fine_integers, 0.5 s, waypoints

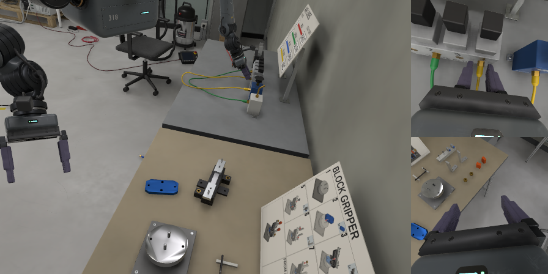R 414 -508 1081, 64 -31 -70, -26 -95 18, 94. L 236 696 884, 52 31 -80, 50 -86 0, 31. Base. Camera 916 -639 1556, -44 65 -62, 76 64 13
41443,-50798,108072,26631,-2588,10437,9400,23562,69584,88398,-27322,-7376,-9093,3148,0,0,0

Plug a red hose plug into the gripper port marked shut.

41442,-50814,108086,26629,-2588,10437,9400,11845,62783,100836,-27323,-7379,-9091,3148,2,-2,1
